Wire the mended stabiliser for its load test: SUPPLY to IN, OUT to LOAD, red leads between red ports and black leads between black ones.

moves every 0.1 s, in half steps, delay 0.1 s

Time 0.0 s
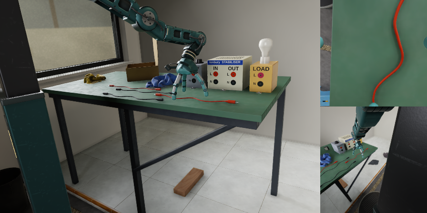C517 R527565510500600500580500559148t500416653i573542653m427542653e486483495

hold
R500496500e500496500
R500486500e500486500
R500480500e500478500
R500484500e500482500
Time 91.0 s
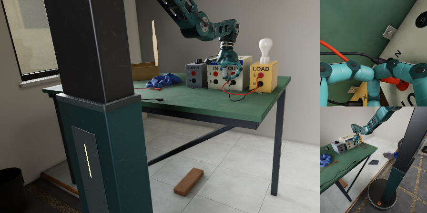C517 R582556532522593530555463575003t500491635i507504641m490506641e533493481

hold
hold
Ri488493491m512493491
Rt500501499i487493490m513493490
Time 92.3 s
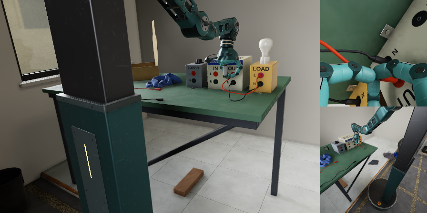C517 R583555533521593529555464575001t500493633i507504641m490506641e534492482

R512498519t500504497i480489483m519489483
R517496526t500505496i480488482m520489482
R520496532t500506496i479488481m520488482
R522498534i478487481m521488481
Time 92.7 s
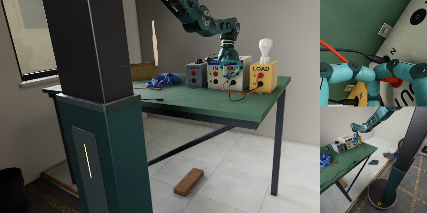C517 R584555534521594528556465575001t500493633i507504640m491505640e537486485

R524498536t500506496i478487481m521488481
Rt500507495i477487480m522488480
R519498528i477487479
R512498517t500507495i476486478m523487479
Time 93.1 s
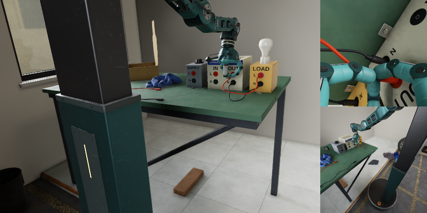C517 R584555534521594529556465575000t500494633i507504640m491505640e537484486

R505498508m523487478
R498498498t500507494i475486476m524486477
R496498496t500507494i475485476m525486476
Rt500507495i474485475m525485475
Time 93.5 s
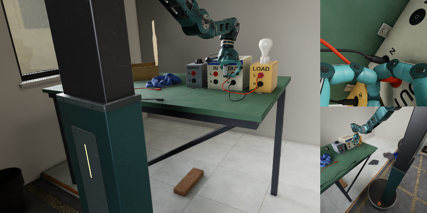C517 R583555534522593530555463575000t500498629i507504640m491505641e534491483

Ri474485474m526485474
Ri473485473m526485473
Rt500503500i473484472m527484472
Rt500500501i476486475m524486475
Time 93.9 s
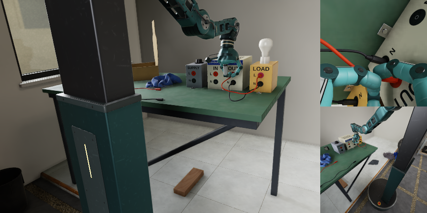C517 R583555534522593530555463575000t500502627i507504640m491505641e534491483

Rt500491505i489493486m512493486
Rt500480510i505503495m497502494
Rt500481509i511506496m491505496
Rt500482509i512507496m490506496
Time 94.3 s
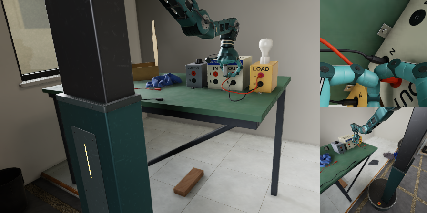C517 R583555534522593530555463575009t500488633i511507637m488507637e534491483

Rt500488504m491505499
Rt500491502i504502500m496502500
Ri500500501m500500501
Rt500496501
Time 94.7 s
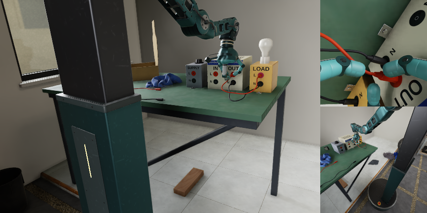C517 R583555534522593530555463575029t500477636i520511636m480511636e534491483

hold
R500500498502500498500t500499501
R500498498504500498500
R500498498506500495500t500500501
